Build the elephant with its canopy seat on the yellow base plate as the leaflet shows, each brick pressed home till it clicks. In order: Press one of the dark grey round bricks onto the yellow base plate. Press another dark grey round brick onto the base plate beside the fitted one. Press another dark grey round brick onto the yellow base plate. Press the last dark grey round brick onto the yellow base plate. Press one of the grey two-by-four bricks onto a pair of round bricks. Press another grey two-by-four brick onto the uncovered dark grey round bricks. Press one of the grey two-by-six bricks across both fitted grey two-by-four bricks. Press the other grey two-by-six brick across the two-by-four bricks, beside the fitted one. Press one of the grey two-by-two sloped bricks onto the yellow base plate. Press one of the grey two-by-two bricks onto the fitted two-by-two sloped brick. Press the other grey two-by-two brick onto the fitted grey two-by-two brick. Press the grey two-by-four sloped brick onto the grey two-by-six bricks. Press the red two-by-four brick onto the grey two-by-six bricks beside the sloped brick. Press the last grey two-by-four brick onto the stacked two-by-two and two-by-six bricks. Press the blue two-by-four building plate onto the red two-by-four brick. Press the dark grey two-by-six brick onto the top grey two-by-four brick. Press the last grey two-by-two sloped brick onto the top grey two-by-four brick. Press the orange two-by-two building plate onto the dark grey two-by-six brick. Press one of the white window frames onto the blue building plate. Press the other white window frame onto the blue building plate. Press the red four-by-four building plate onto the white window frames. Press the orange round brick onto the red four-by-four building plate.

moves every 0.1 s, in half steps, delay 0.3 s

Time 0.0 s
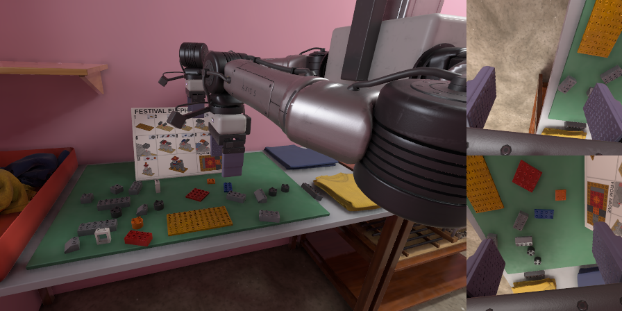C522 R470544449500600500471500596094e499507525 L498552365500600500471500596094e542515297

hold
R500496486
R500488464
R500482435
R500482411
R500486396
R500492392
R500498392e465492401
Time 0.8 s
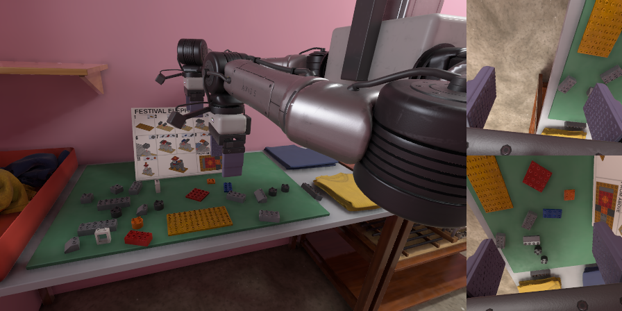C522 R470542439500600500471500596094e496507519 L498552365500600500471500596094e542515297

R502506391
R500510396
R500516406
R500516428
R502514453
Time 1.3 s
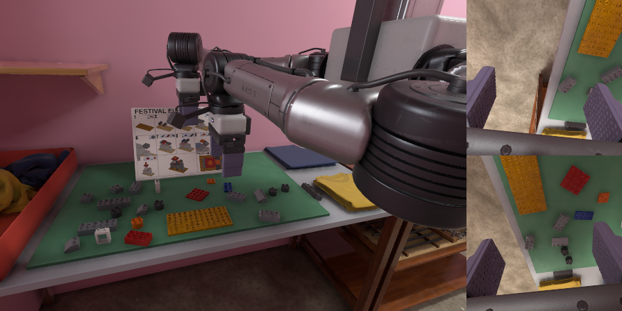C522 R470541414500600500471500596094e486506493 L498552365500600500471500596094e542515297

R501510476
hold
R499500498
hold
hold
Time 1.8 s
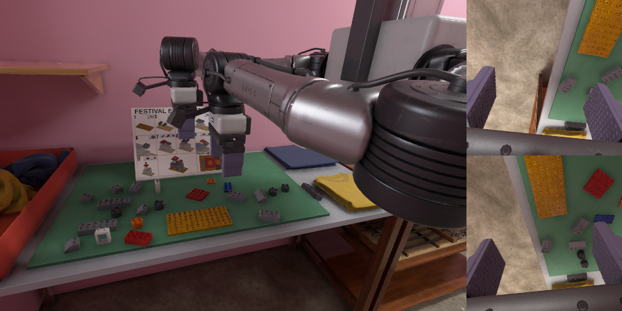C522 R470544397500600500471500596094e483508477 L498552365500600500471500596094e542515297

R500496500e501492502 L500496500e500494500
R500486500e501482502 L500486500e500484500
R500472500e500470500 L500472500e500470500
R500460500e500460500 L500460500e500462500
R500448500e500452500 L500448500e500454500
R500444500e500450500 L500446500e500450500
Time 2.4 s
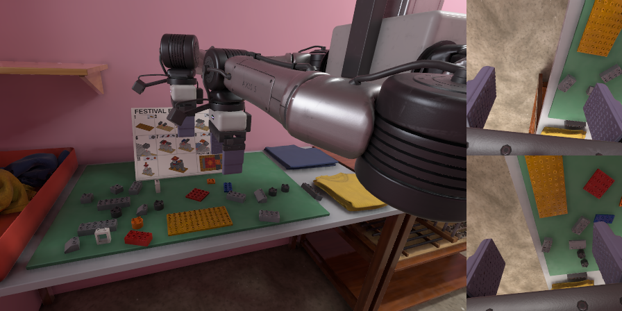C522 R470542397500600500471500596094e483506477 L498550365500600500471500596094e542513297

R500448500e500452500 L500448500e500450500
R500452500e500452500 L500452500e500452500
R500454500e500452500 L500452500e500452500
R500454500e500454500 L500454500e500454500
R500458500e500456500 L500458500e500456500
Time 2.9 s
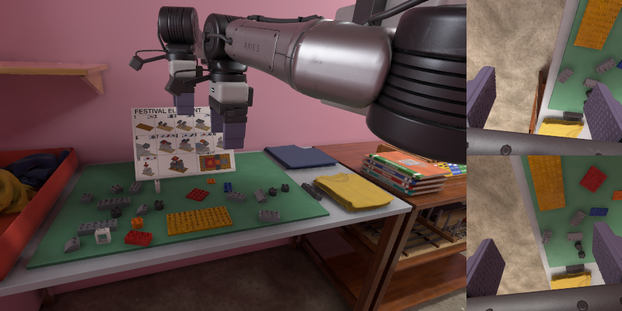C522 R470529397500600500471500596094e483494477 L498536365500600500471500596094e542501297

R500458500e500458500 L500458500e500458500
R500460500e500458500 L500460500e500458500
R500460500e500458500 L500460500e500458500
R500466500e500462500 L500466500e500462500
R500476500e501470502 L500476500e500470500
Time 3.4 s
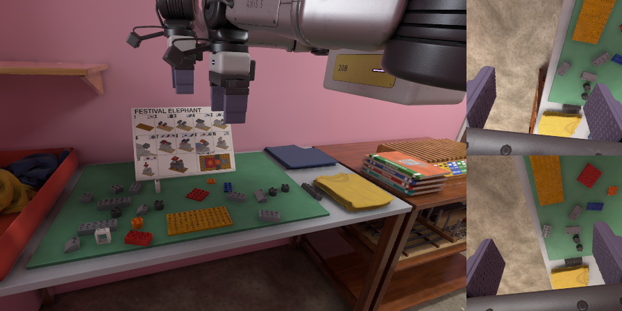C522 R470517397500600500471500596094e483482477 L498524365500600500471500596094e542489297

Re501486502 L500490500e502488499
R501498502
hold
hold
hold
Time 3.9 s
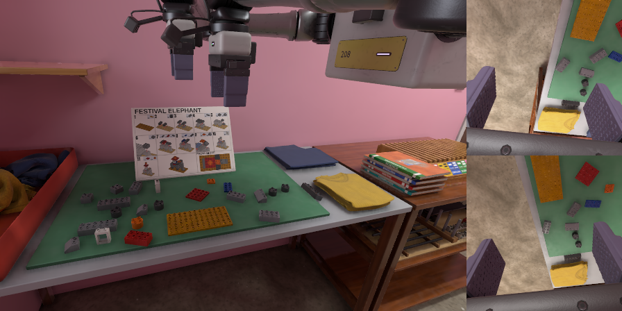C522 R470511397500600500471500596094e483473477 L497518365500600500471500596094e542481297

B500500499
B503500494
B508500485
B513500473
R496498501 B518501463
B523502453
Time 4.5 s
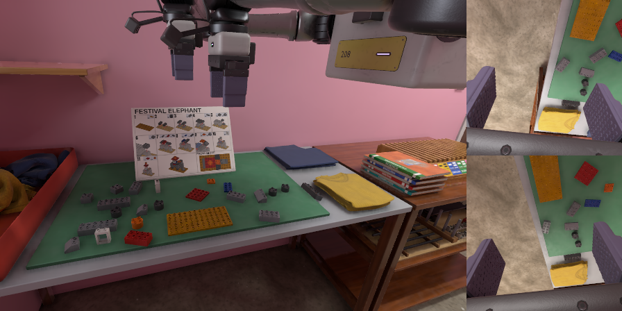C522 R469511398500600500472500596094e484474478 L497518366500600500472500596094e541481298

B528502444
B532503436
B535506430
B538509425
B540511422
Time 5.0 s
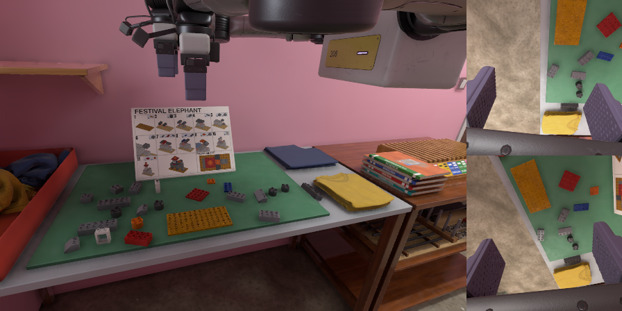C522 R456511417500600500488500599094e483474491 L478518381500600500488500599094e515481305

B541513419
B540516418
B538518419
B536520421
B533521424
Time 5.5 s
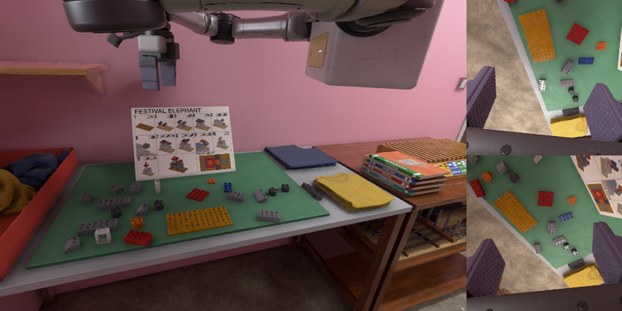C522 R442511449500600500516500599094e489474512 L453518408500600500516500599094e467481325

B529521429
B525520436
B521518444
B517516452
B513514461
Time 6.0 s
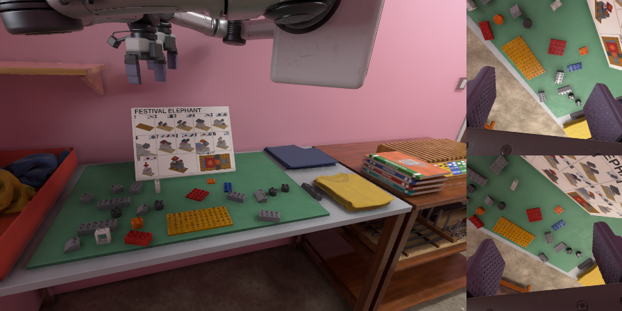C522 R438511476500600500543500590094e501474526 L437518434500600500543500590094e428481352

B509511471
B505506482
hold
hold
hold
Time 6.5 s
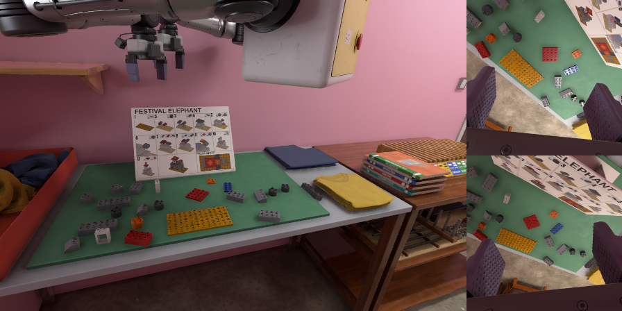C522 R440511489500600500556500583094e511474529 L433518448500600500556500583094e410481370

hold
hold
hold
hold
E505503
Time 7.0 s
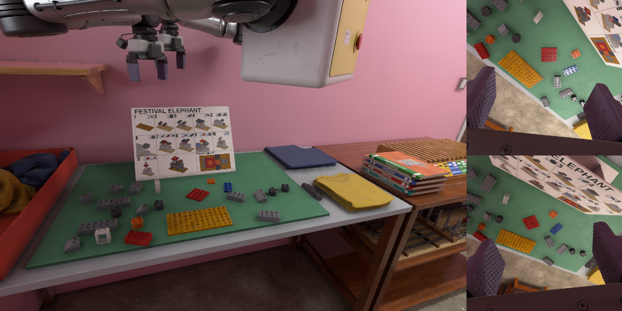C522 R441511490500600500556500583094e512474529 L434518448500600500556500583094e409481371

E518511
E528518
E527517
hold
hold
hold
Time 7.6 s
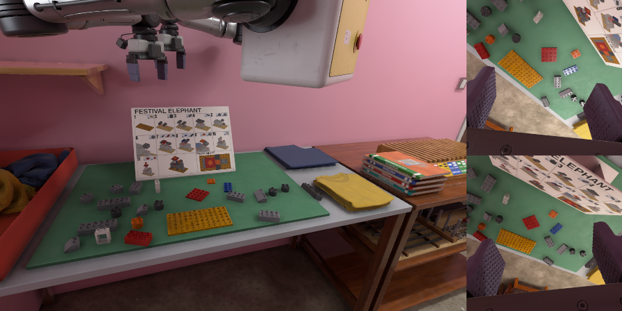C522 R441511490500600500556500583094e512474529 L433518448500600500556500583094e409481371

hold
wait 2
L502524490500494500460
L506550479500490500460
L511580466500484500460
R503502496500498500460 L512596462500480500460
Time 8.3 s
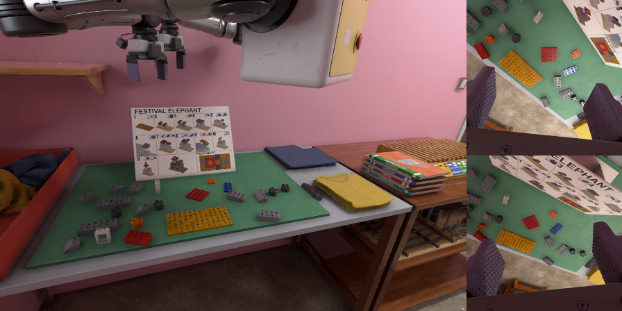C522 R441511490500600500556500583094e512474529 L433518448500600500556500583094e409481371

R516514483500492500460 L511608457500478500466
R532530466500484500460 L511608457500478500500
R548550445500474500500 L513610456500478500500e513552458
R561564433500466500460 L513610458500478500500
R568572428500464500460 L510608459500480500500
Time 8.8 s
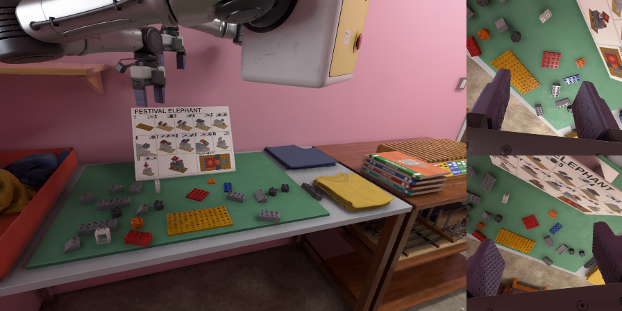C522 R442512488500600500554500584094e512474530 L436539440500600500543500590062e410493363

R569574431500464500467 L510608459500480500500
R571576435498464498500 L510608459500480500500
R572576437498464498500e505542495 L510608461500480500500e525548470
R575576442500466500500 L510610461500480500500e526544475
R578576447500466500500 L510608463502480500500e528544475
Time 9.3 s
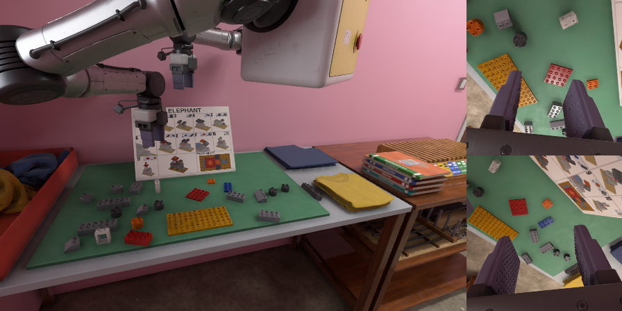C522 R456526474499600501531500595059e515484530 L438565430500600500527500596046e415508352

R582578451500466500500 L511600466502482500500e529544479
R583582456500464500500 L508590469500484500500e526540485
R577584463500464500500 L506566479500490500500
R574588468498462498500 L503540486500494500500
R575590473498462498500 L501518494
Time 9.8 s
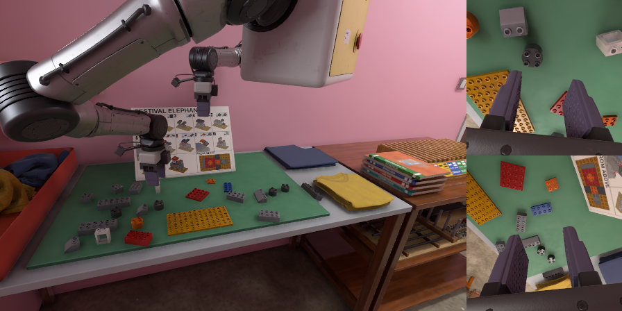C522 R478549457500600500496500600040e517497528 L441596419500600500507500600046e422520346

R580588478500464500500
R588582479500468500500
R595576483500470500500e532544492
R601568484500472500500
R603564487500474500500
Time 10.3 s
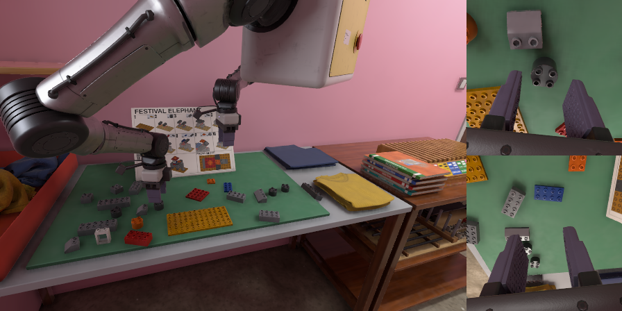C522 R498572449500600500463500593040e522512526 L443607416500600500502500600046e425525344

R600568488500474500500
R594574491500474500500e571556490
R583572495500474500500e599560488
R577568495500476498500e607554487
R556550497500482500500e574534489
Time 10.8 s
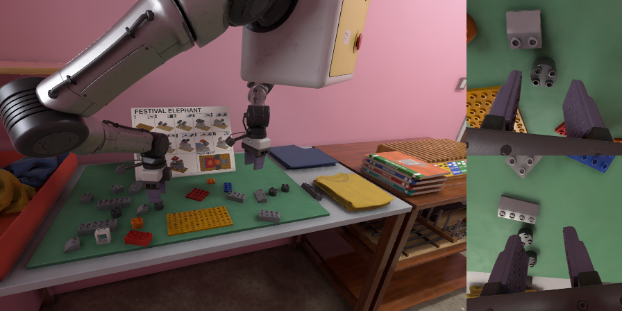C522 R525591445500600500440500580040e533524523 L443607416500600500502500600046e425525344

R533532499500490500500
R512514500500496500500
R502504500500498500500
hold
hold
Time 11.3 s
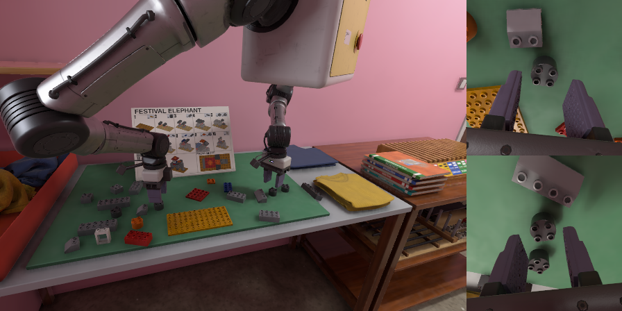C522 R542606444500600500427500568040e553535521 L443607416501600500502500600046e425525344

R498512500500500500504 L500512500
R498524500 L500526498500498500500
R500520500500502500500 L502534498
L502534500
R500500500 L500528502
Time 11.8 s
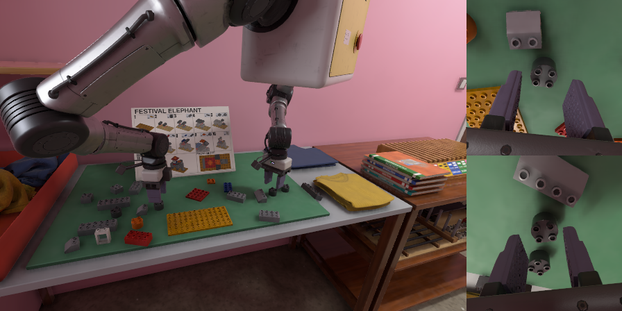C522 R542607444500600500426500567040e553535520 L442607416500600500502500600046e425525344

R500502500 L500520500500500500460
R498514498 L500508500500500502460
R500526500e512510492 L500502500500500502460
R500528500e522512490 L500500500500500500460
R502520500e522510492 L500500500500500498467
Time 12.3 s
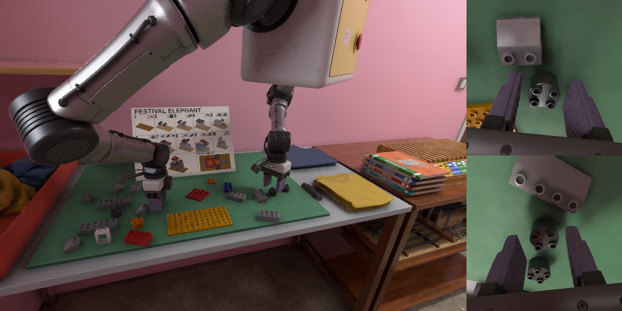C522 R542610444500600500427500568044e554536520 L443615416501600500501500600046e428529346

R500510500e513506497
hold
hold
R500498500500500500460
R500500500500500500460
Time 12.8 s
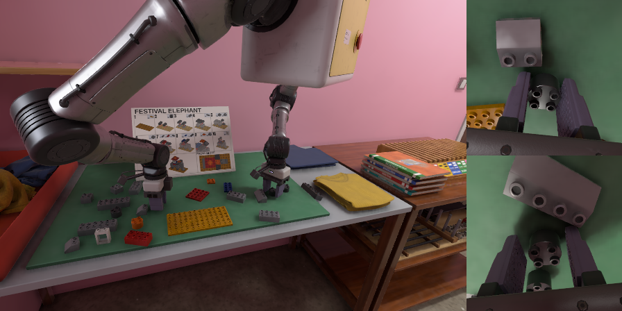C522 R542615443500600500427500568044e557539518 L443615416500600500501500600030e428529346

R500500500500500500460
hold
hold
R500500500500500500465
hold
hold
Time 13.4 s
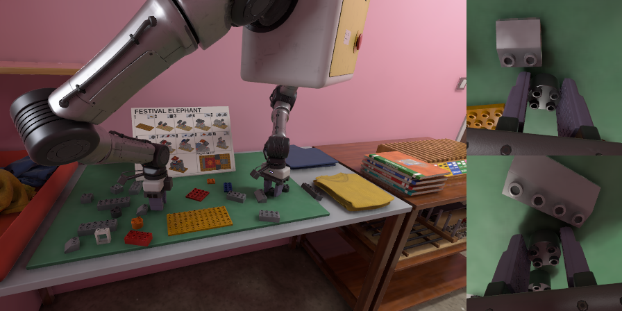C522 R542615443500600500426500568031e557539518 L443615416500600500501500600030e428529346

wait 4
L500478500
L502456498500502500500e486478491
L518458493500514500500e486478491
L539474490500528500500e493488494
L564484485500542500500e498498498
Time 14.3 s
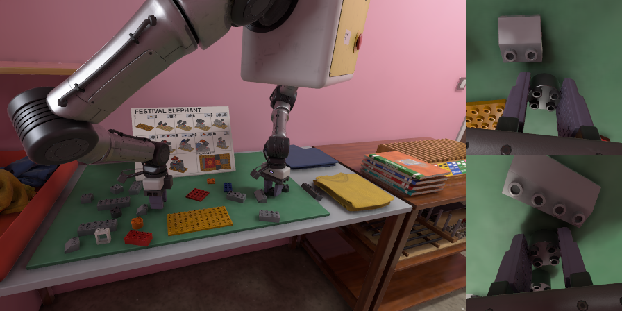C522 R542615444500600500426500568030e557539518 L443612416500600500501500600030e427528346

L578486479500554500500e500500502
L584488477500560500500e501504506
L587492475500560500500e503506513
L589498475500560500500e506512520
L588502477500560500500e509516526
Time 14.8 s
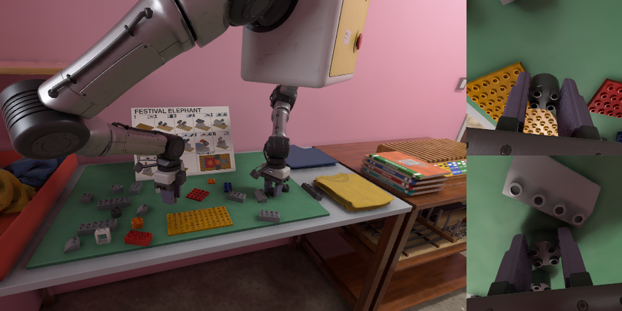C522 R542615443500600500426500568030e557539518 L457606412500600500535500594030e425525344

L588506477500560500500e512520531
L586508477498560500500
L580512478498556500500
L572516480500550500500
L552514486500536498500
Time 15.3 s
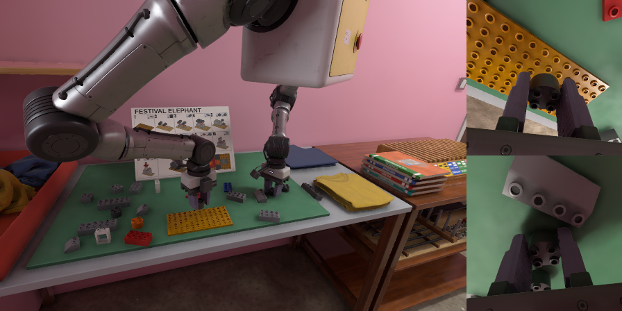C522 R542615443500600500426500568030e557539518 L478606406500600500575500566030e427529350

L533512490500522498500
L513510497500510500500
L504510499
L500508500
L500506500
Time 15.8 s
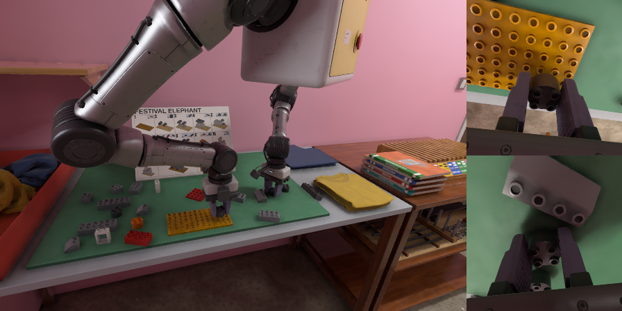C522 R542615444500600500426500568030e557539518 L494610402500600500595500531030e432534357

hold
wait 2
L500500502500502500500
L500502502e498498510
L500504502
L500506502
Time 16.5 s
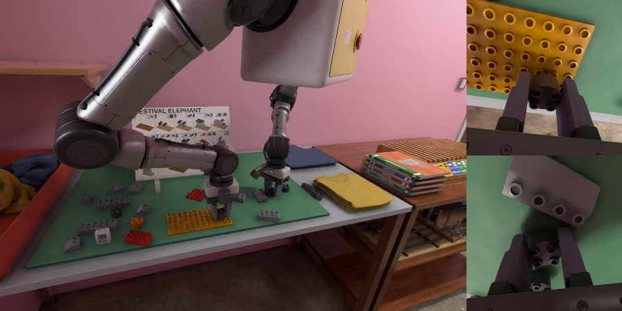C522 R542615443500600500426500568030e557539518 L495611402500600500595500531030e433535357

L502508500
L502510500
L500514500
L500516500
L500516500
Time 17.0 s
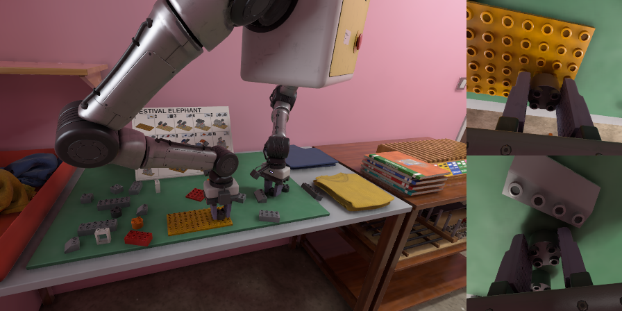C522 R542615443500600500426500568030e557539518 L494612402500600500595500530030e433535358

L500514500
L500508500
L500502500
hold
hold
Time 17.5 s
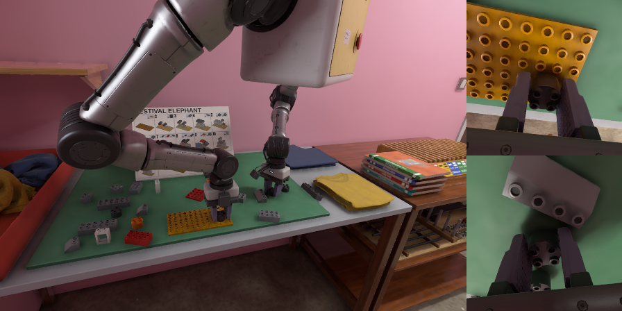C522 R542615443500600500426500568030e557539518 L495614402500600500595500530030e433536358

L500502500500500500515
hold
hold
hold
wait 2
R500496500 L500496498
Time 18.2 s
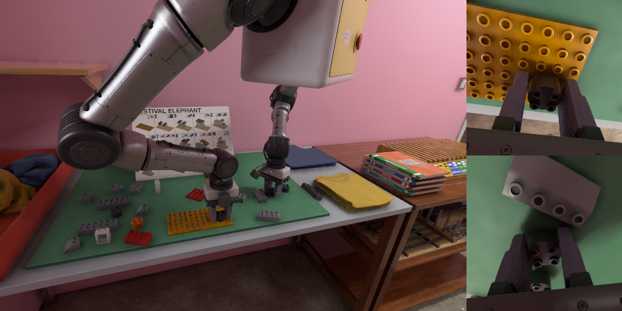C522 R542615443500600500426500568030e557539518 L494614402500600500595500530039e433536358

R500476500 L500476498
R498456500500498500500 L496456499e484482501
R488452491500492500500 L475456503500494500500e475472495
R471460482500484500500 L448468504500488500496
R445470462500470500500 L416478501498482500500
